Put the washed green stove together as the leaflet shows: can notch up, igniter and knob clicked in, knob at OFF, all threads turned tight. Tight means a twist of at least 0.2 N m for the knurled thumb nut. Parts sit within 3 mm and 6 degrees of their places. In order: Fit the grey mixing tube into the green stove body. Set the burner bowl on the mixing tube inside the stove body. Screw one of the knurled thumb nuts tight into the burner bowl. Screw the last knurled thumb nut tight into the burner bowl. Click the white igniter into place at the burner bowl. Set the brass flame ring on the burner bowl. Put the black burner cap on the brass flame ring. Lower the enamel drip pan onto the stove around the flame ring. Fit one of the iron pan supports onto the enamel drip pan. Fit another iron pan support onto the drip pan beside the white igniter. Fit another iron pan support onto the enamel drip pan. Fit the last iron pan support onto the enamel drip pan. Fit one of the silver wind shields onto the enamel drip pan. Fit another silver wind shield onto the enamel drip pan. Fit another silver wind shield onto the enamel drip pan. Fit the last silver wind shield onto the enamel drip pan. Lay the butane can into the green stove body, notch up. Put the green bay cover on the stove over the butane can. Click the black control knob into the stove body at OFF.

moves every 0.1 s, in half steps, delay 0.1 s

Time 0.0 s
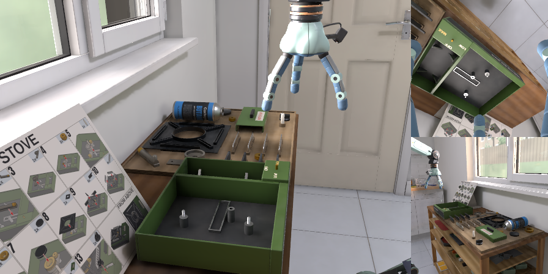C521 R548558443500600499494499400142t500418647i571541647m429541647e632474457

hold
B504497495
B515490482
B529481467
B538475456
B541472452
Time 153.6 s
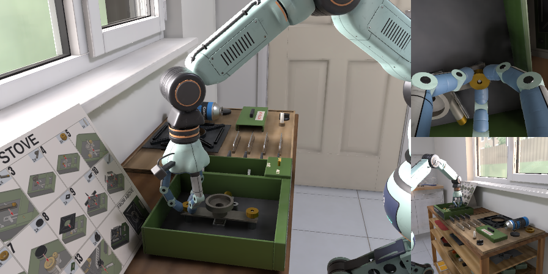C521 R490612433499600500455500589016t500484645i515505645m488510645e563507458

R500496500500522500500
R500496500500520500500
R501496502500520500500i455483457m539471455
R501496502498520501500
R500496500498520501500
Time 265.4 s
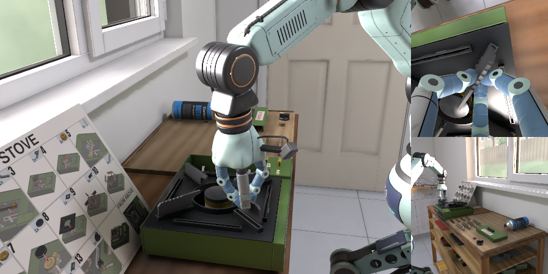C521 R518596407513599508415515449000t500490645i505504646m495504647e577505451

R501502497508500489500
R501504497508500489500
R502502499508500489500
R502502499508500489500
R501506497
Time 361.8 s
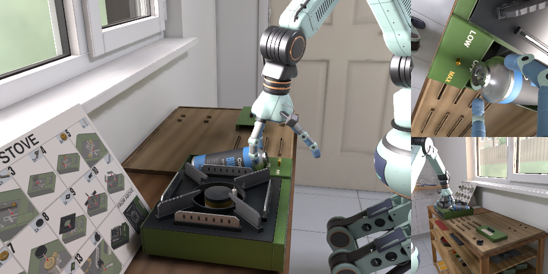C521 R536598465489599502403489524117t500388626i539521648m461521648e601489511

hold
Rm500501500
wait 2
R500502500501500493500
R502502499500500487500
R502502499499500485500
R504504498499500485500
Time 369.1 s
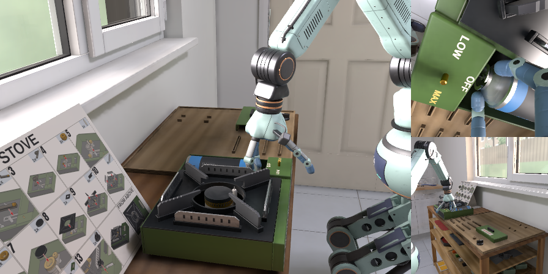C521 R534609466492600499403493524097t500388626i528513643m475512643e595495509

Ri499500502m493502502
Ri496497501m497500502
Ri496496502m501497502
Rm503495501
Ri500499500m503495501
Ri501501499m504495501
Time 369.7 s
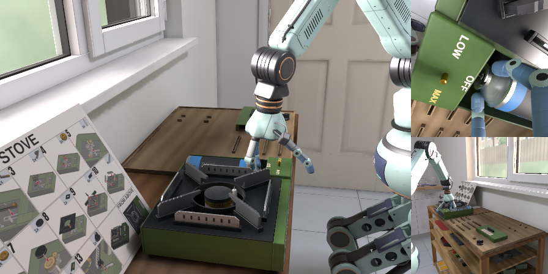C521 R534609466492600500403492524096t500388626i525510645m473512645e595495508

Ri502502499m502498500
Ri503503499m500501500
R500496500i504504500m497505499
R498490501502500499500i505504500m495507498
R498482501i501501501
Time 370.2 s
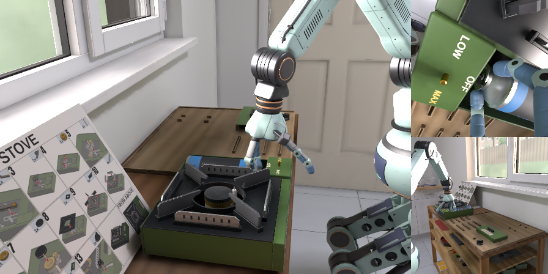C521 R534609466492600499403493524096t500388626i527513644m476510645e595495509

R500476500i498500502m499502501
R497476499i496499502m502500503
hold
R498496501i497500501
hold
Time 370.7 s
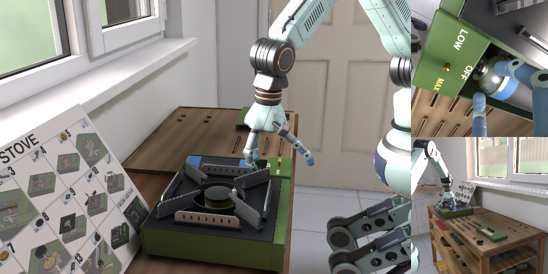C521 R533604466493600500403493523098t500388626i526514646m474515646e596493509

R500496500
R494486501
R483476502499500498500
R468472507498500496500
R452476512499500494500
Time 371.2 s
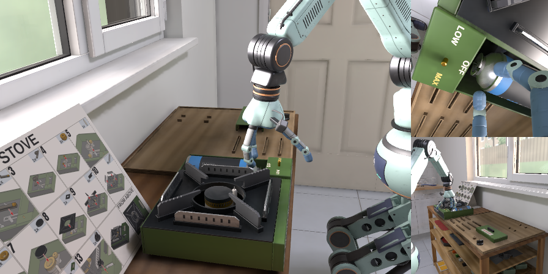C521 R532601467493600500403493524096t500388626i525514647m475514646e597493510

R443484515499500494500
R442492513499500494500
R454498511500500496500
R470500508500500496500
R487500504
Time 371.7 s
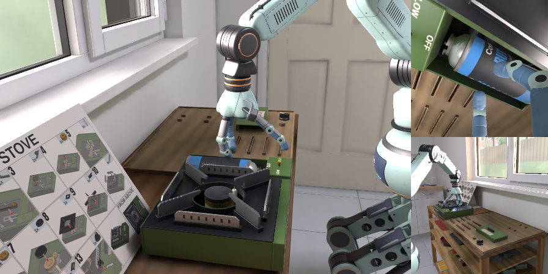C521 R518598470499600499403499523096t500388626i525514647m475514646e589500510

hold
hold
R502500508t500508507i499499500m501499500
R505500524t500535519
R511500555t500541519m501499500
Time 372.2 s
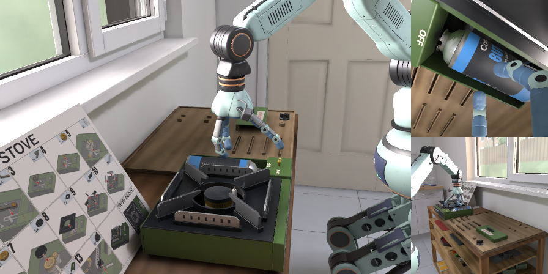C521 R517598472500600499403500523093t500393631i524514647m476514646e588501511

R516500583t500537511
R521500601t500528503
R523500611t500522500
R523500616t500518500
R523500616t500513500
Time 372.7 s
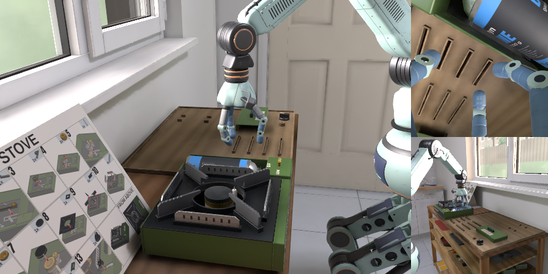C521 R521598494499600499403500524058t500444647i524513647m476513646e593493521

R522500614t500512500
R521500612t500512500
R521500612503498501500t500512500
R522498614t500512500
R524500613t500504499i494497498m506497498
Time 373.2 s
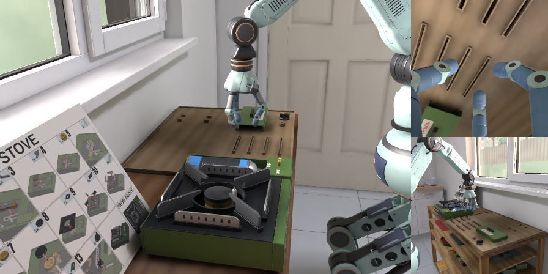C521 R528598529499600499403499523043t500466647i524513647m476513646e602486536

R523500611t500515494i478488489m522487489
R522500614t500505499i494497498m506497498
R522502614t500516495i485492492m514492492
R522504614t500495503i513508506m487508506
R521506612t500494503
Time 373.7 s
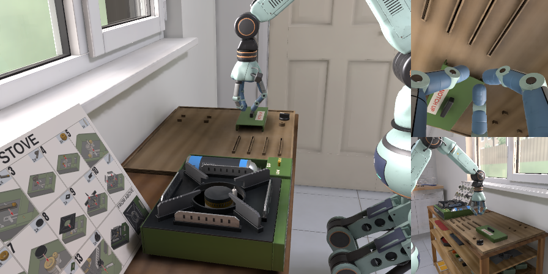C521 R533598557499600499403499523015t500479644i511506641m489506641e604485543

R520512610i514508506
R519518602
R515528582500498500500
R511532555
R507522528
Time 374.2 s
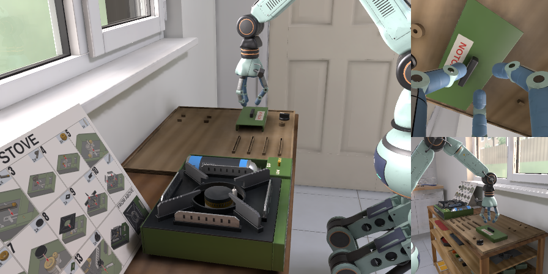C521 R539603587499600499402499522037t500473647i523514647m477513647e602489555

R502508508
hold
hold
R501508502502500499500
R504518503
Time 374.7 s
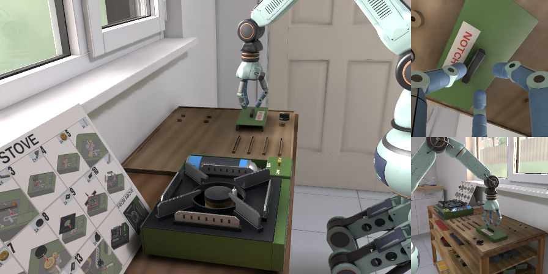C521 R540605589499600499402499522037t500473647i523514647m477513647e602490555

R504524503
R503524505
R502518504
R500514500
R500510500
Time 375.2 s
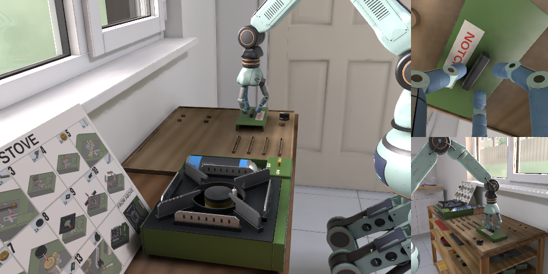C521 R540610590499600500402499522037t500473647i523514647m477513647e599492557

R500506500
hold
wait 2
Rt500505500i496497500m504498500
hold
Rt500505500i496497500m504497500
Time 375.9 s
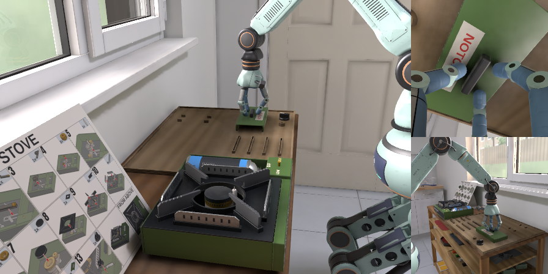C521 R540612590499600500402499522036t500474647i523513647m477513647e599492557

Rt500505500i495497500m504497500
Rt500505500i495498500m504497500
Rt500505500i495497500m505498500
Rt500500499i495497500m505498500
Rt500499500i495497500m505498500
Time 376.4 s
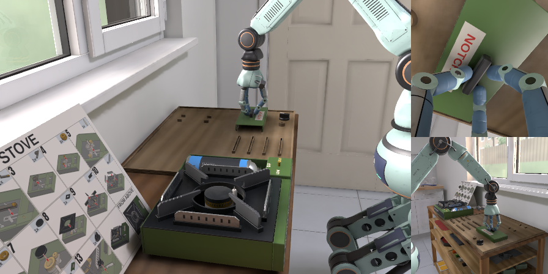C521 R540612590499600500402499522019t500482647i515509647m485509647e599492557

Ri495497500m505497500
Ri494497499m505497499
Ri494496499m505497500
Rm501499500
Ri495496500
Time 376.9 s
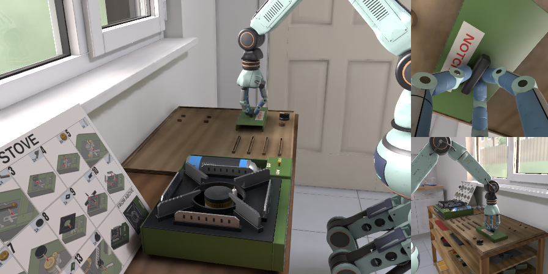C521 R540612590499600500402499522012t500480647i509506647m490506647e599492557

Rt500513494i487491491m513491491
Rt500524487i474484478m527484479
Rt500532479i468480465m534480467
R500500500t500531480i469480467
Rt500530481i468480467
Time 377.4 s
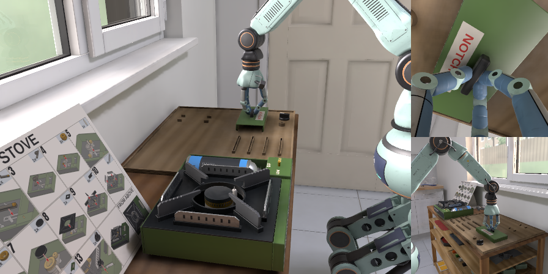C521 R540612590499600500402499522004t500482646i504504646m494504645e599492557

hold
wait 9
R500490500
R500476496502498499500
R497450486502490499500
R491430469500482500500
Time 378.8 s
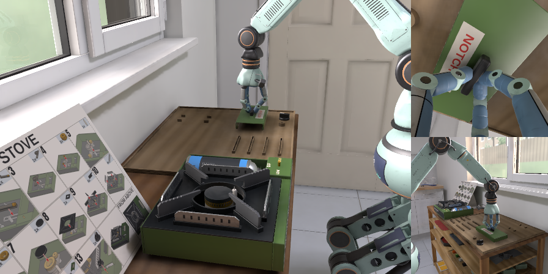C521 R540610590499600501402499521004t500483646i504504645m494504645e600491556

R484426441500476500500
R478436415500470500500
R475454399500464500500
R474470392500460500500
R473484391498458501500
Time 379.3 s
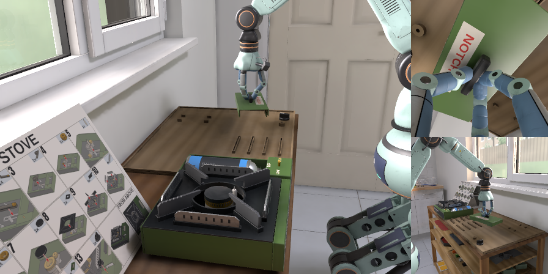C521 R536593571499600501400499496004t500483646i504504645m494504645e607484547

R472490389497456499500
R472494389499454498500
R472498387500454500500
R472500387498452501500
R472500389498452501500
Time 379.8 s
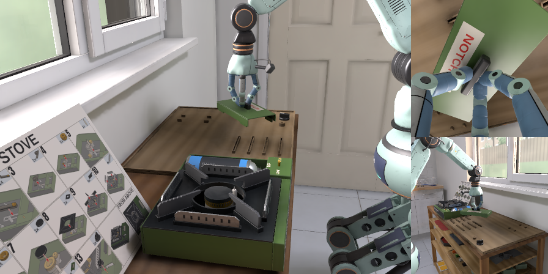C521 R528590540499600501411499455004t500483646i504504645m494504645e605484538

R472500387498452501500
R472498387498454501500
R473500391500456500500
R473500391500456500500
R472500389498460501500
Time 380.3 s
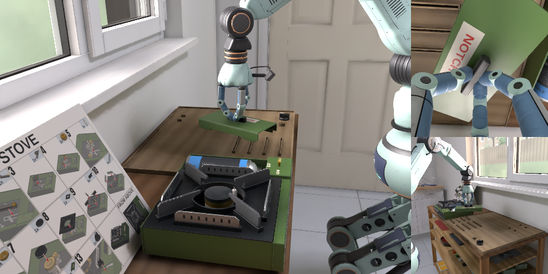C521 R520591509499600500439499421004t500483646i504504645m494504645e597489528

R471502390498464501500
R471504392498466501500
R473506395498470501500
R479510412498478501500
R484512435500486500500
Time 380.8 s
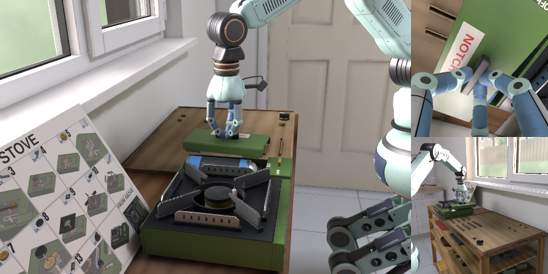C521 R513592479499600499469499405004t500483646i504504645m494504645e588499514

R492508466500492500500
R497502490
hold
hold
hold
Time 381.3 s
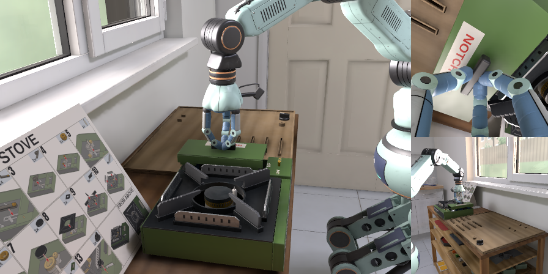C521 R511594470499600499476499403004t500483646i504504645m494504645e585504509

R500502500
R501504502499500503500
R499506503
R498504501
R500508500
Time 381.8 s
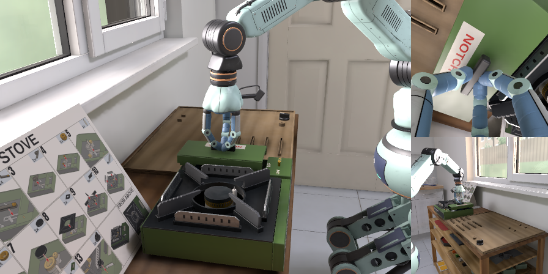C521 R510595470498600499476498403004t500483646i504504645m494504645e585504509

R500510500
R501510502
R500508500
R504504498
R506502499
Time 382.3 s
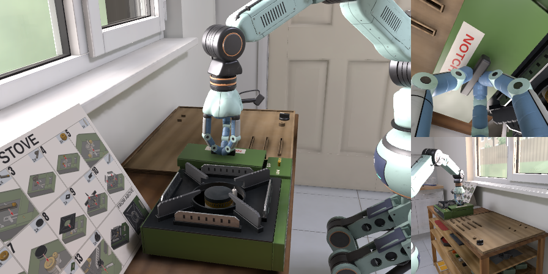C521 R511597470498600499476498403004t500483646i504504646m495504645e585505509

R508500498
hold
R503500496
R500502496
R500504496
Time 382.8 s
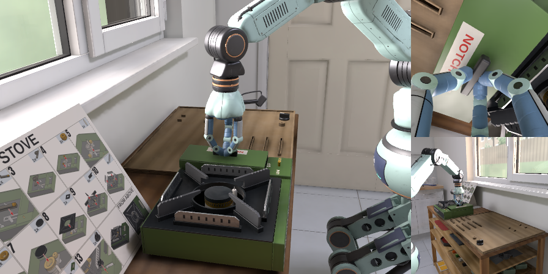C521 R512598470498600499476498403004t500482646i504504645m495504645e585504508

R498504496
R498504496
R499504498m531481469
R498504501
hold
R498504501
hold
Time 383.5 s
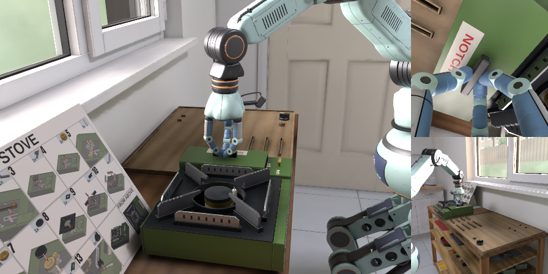C521 R511598470498600499476498403004t500483646i504504645m495504645e585505508

hold
Rt500516492i482489486m518489487
R498502501t500499500i499500500m501500500
Rt500498500i502501500m498501500
R500500500t500496500i503501500m497502500
Rt500490500i513507500m488506500
R500496500t500489500i514507500m488506501
R500488500t500494500i512506500m489505501
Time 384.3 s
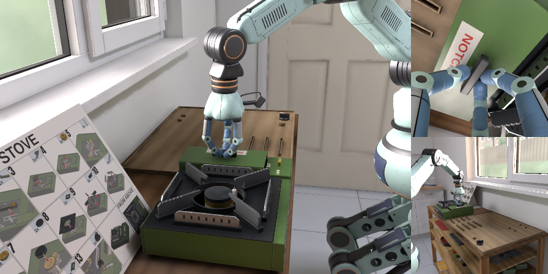C521 R511598470498600499476498403015t500477646i509507646m490507645e585505508

R501480502t500502500
R504466509t500505500
R511456522m498501500
R527466556
R542482591500502500500
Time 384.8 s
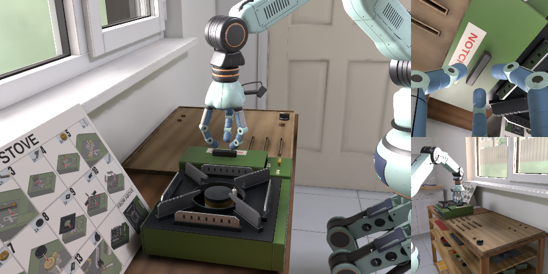C521 R512591472497600499476498403033t500474646i521513646m479512646e588501510

R550490607500504500500
R553496608501504497500
R554498610501504497500
R551500609502504499500
R554500610502506499500
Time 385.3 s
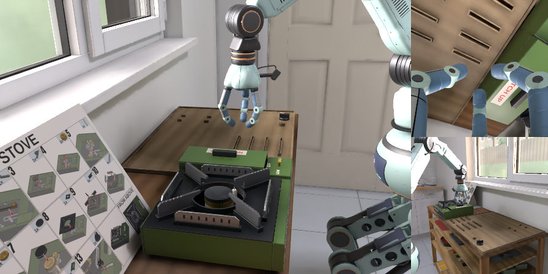C521 R525588500498600498473498404034t500475646i521513646m478513646e601487525

R553500608502506499500
R553500608501506497500
R551500609501506497500
R552500611502506499500
R554500610502506499500
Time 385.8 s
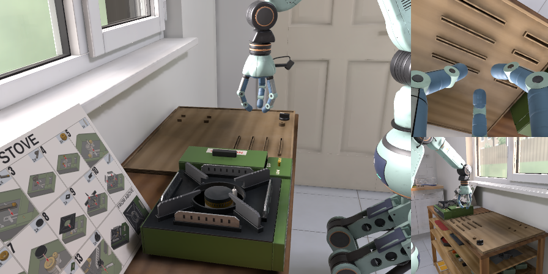C521 R540588530498600499468498405034t500475646i521513646m478513646e615479536

R553500608502506499500
R550500607502506499500
R552500611
R552500611501504497500
R551502609502506499500
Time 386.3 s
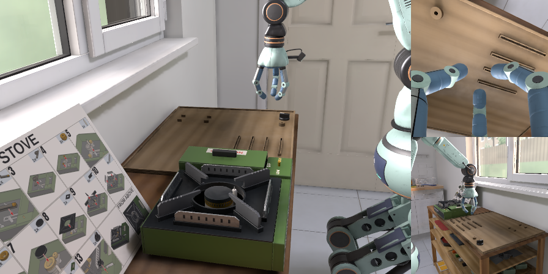C521 R556588563498600499463498407034t500475646i521513646m478513646e625475541

R550506611502506499500
R550512611
R546522604502504499500
R536552578
R522580549
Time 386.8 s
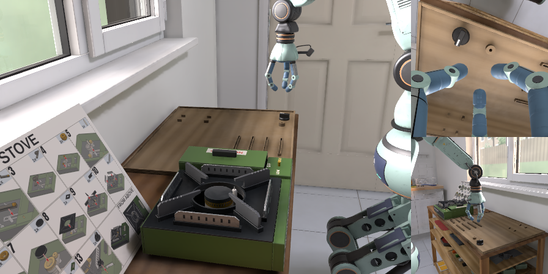C521 R569591590498600499459498409034t500475646i521513646m478513646e624476546

R507584523
R502572508
R500542500
hold
hold
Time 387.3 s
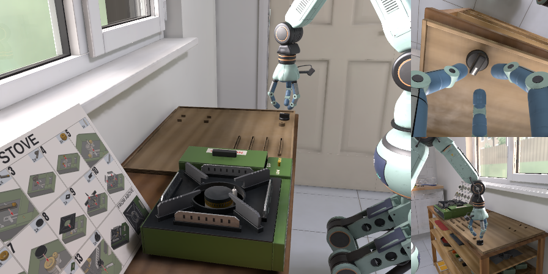C521 R572610597498600499459499409034t500475646i521513646m478513646e615482556

hold
R500508500t500504500i497498500m503498500
R500518500501498497500
R500524500i497498500
R500526500t500504500i497498500m503498500
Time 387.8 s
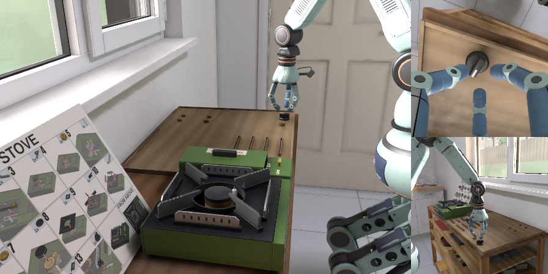C521 R572611597499600500459500409029t500478646i519512646m480512646e613483556

R500520500i497498500m503498500
R500514500t500504500i497498500m503498500
R500510500t500504500i497498500m503498500
R500508500i497498500m503498500
Rt500499500i496498500m504498500
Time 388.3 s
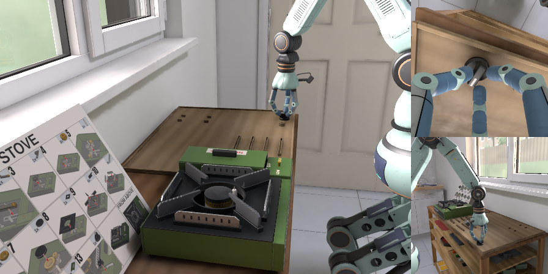C521 R572617597499600500459500409019t500483646i515509646m484509646e611485559

Ri496497500m499500500
Rt500499500i496497500
Rt500501500i499499500m501499500
Rt500517492i482489488m520488488
Rt500531481i467480470m536479470
